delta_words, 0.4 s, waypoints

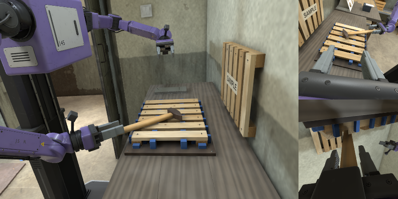R -140 319 577, 90 -1 43, -42 15 89, 46. L 71 149 987, -4 37 -93, -100 0 4, 60. Base. Camera 1193, -4 36 93, 100 10 0

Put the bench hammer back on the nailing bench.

R right 3 up 68 away 3 tipnear 7 ccw 5 tipright 3 open 3 L right 0 B500500500
